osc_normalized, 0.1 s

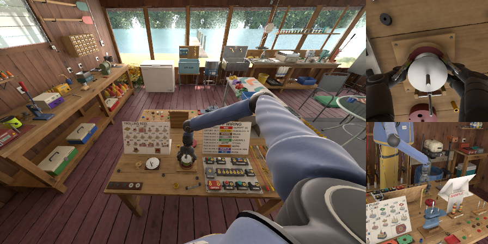R 674 -284 43, 0 2 -100, 56 83 2, 74, tips 0 -48 177, 15 49 179, -15 48 177. Base. Camera 137 -39 937, 72 -28 -63, -37 -93 0

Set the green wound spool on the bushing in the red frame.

[-0.001, 0.001, 0.004, 0.000, 0.000, 0.000, -0.22, 0.000, 0.000, 0.000, 0.000, 0.000, 0.000, 0.000, 0.000, 0.000, 0.000, 0.000, 0.000]
